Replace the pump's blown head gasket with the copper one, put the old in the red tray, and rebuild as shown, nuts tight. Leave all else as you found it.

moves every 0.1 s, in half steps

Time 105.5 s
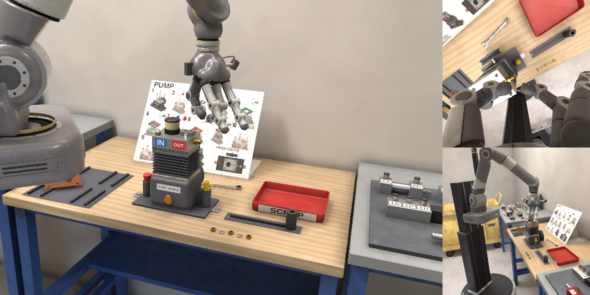C519 R490580537501600500561500421016t500479658i530623658m500518660r470622659e448453468

R451494566500476503500i500503497
R467532543500484500500
R487556518500492500500
R497552503
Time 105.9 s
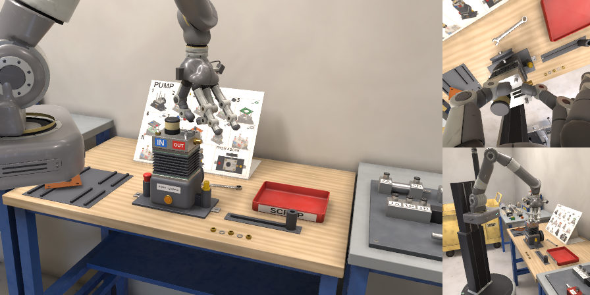C519 R483587545500600499569499428016t500479658i530625657m500518660r470622659e451456474

R500538500e524514509
R499524499
R501516499
R501508499
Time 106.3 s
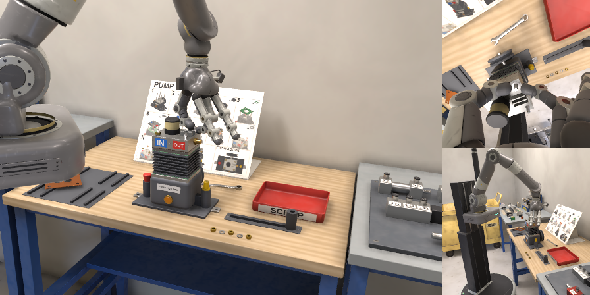C519 R484592545500600500569500428016t500479658i530625657m500518660r470622659e455458476

R500504500
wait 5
Rt500505500m500495500r500503497
hold
Rm500495500
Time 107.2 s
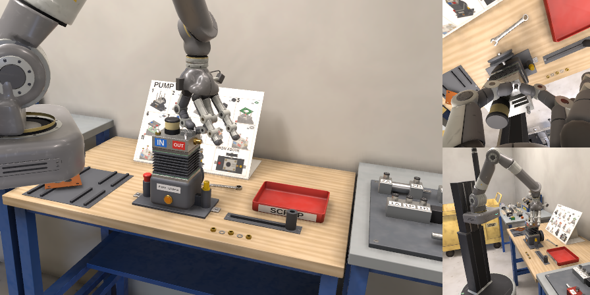C519 R484592545500600500569500428009t500483658i530625657m500515660r470622660e455458476

Rt500504500m500495500r500503497
Rt500500499i500499501m500497498r500503498
Rt500502498i500493506m500494497r500499500
Rm500494496r500494505
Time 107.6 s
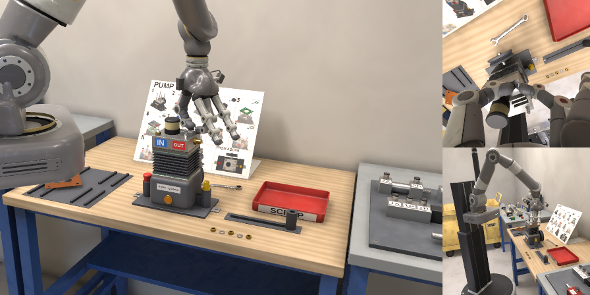C519 R484592545500600500569500428009t500483658i530623659m500514660r470622660e455458476

R500500500t500504498i500492506m500494497r500492506
R500498500i500492506r500492506
R500496500i500492506r500492506
R500490500i500492505r500492505
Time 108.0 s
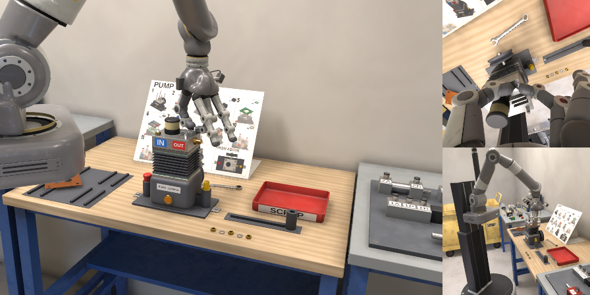C519 R484592545500600500569500428008t500483658i530613666m500514660r470612667e455458476

R500486500i500492505r500492505
R500482500i500492505r500493504
R500480500i500492505r500492504
R501470499i500492504
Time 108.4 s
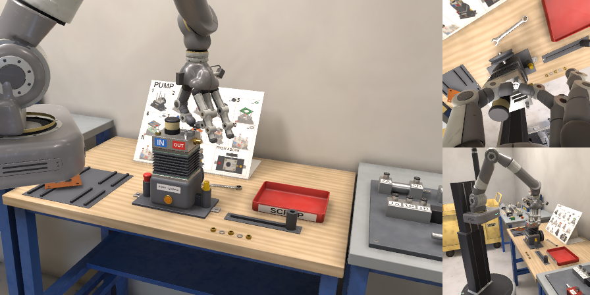C519 R484588545500600500569500428008t500483658i530603673m500514660r470603673e453457475

R503454497500502500500r500494503
R515458481500506500500i500496502r500494502
R533484457500514500500i500497501
R551516441500522500500
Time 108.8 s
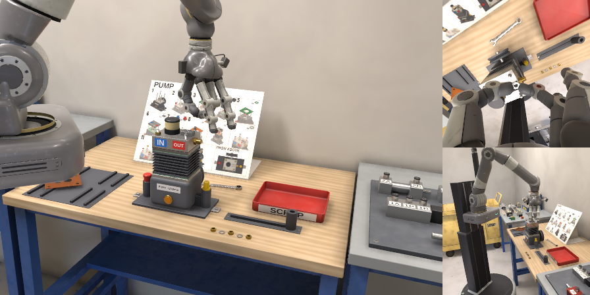C519 R487581540501600500565500424008t500483658i530596676m500514660r470595676e449453470

R555544437499524501500
R555558437499522501500e540520485
R554560438500522500500e542522484
R554560438501522499500
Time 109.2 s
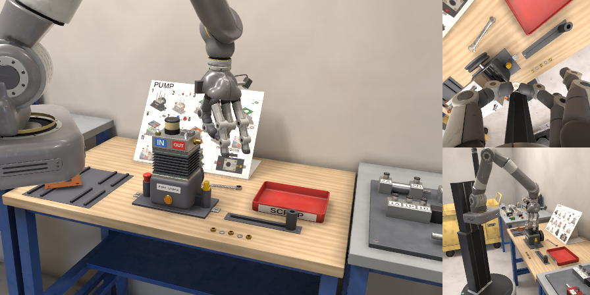C519 R499592526499600500550500414008t500483658i530595676m500514660r470594676e457457467

R551560438501522499500
R551560438499524499500
R554560438499524499500
R554560438501522499500
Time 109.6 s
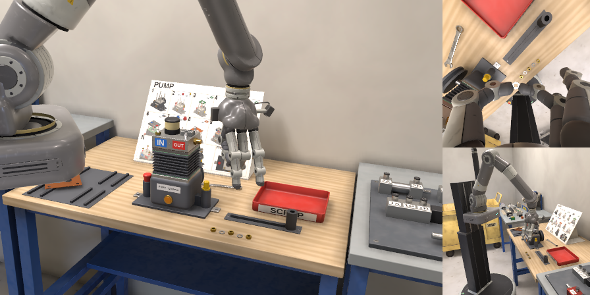C519 R511606512499600500534500406008t500483658i530595676m500514660r470594676e466463465

R552560437501522499500e546536482
R550564440499520499500e548540487
R546570447499518499500e548546492
R539578457500516497500
